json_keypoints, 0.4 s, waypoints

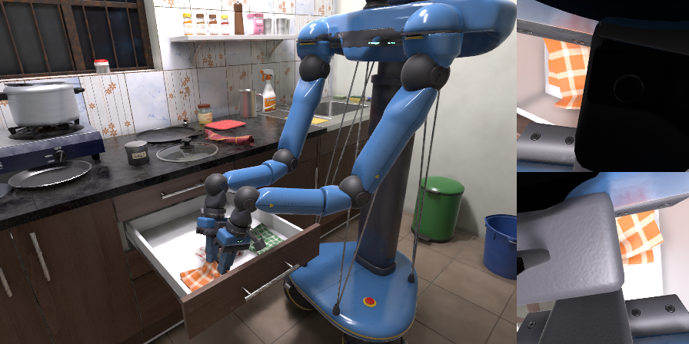R 625 -42 594, 31 32 -90, 92 13 36, 2. L 615 23 593, 37 -7 -93, -92 -14 -36, 3. Base. Camera 889 701 1182, -48 -80 -37, -85 52 -4
{"right": {"points": [588.1, -80.6, 701.4, 614.8, -43.3, 590.0, 635.2, -40.4, 598.0]}, "left": {"points": [570.8, 31.6, 704.5, 604.6, 21.8, 589.1, 625.9, 25.0, 597.4]}, "base": [0.0, 0.0, 0.000]}

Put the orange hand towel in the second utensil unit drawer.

{"right": {"points": [585.4, -80.9, 700.2, 612.5, -43.5, 589.0, 631.0, -40.9, 596.1]}, "left": {"points": [569.3, 30.4, 701.7, 603.1, 20.7, 586.4, 623.1, 23.7, 594.1]}, "base": [-0.1, -0.1, 0.000]}
